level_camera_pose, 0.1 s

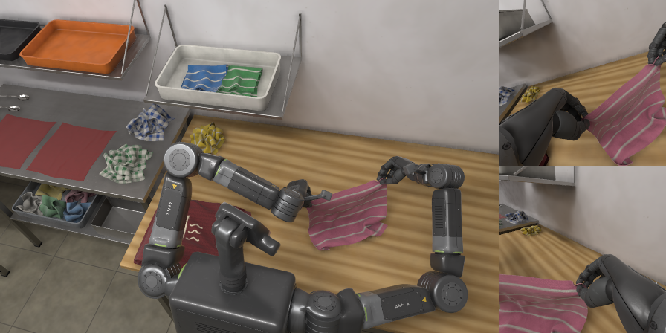R 309 1113 805, -55 84 2, -8 -8 99, 0, tips 15 44 122, 21 55 125, 4 55 125, -12 52 122, -28 54 109. L 72 1112 736, 29 96 7, 3 7 -100, 0, tips 16 -42 123, 21 -57 125, 3 -50 125, -12 -49 121, -28 -52 109. Base. Camera 1293, -8 78 63, 99 10 0
R577778451445584502492492599000t500500500i500500500m500500500r500500500l500500500 L518778434529596507503507400000t500500500i500500500m500500500r500500500l500500500 B500500500

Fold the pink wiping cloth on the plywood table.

R575784459447585503493492599000t502513494i499490496m501497498 L516784442527596508503507400000t501483492i500509496m501505497
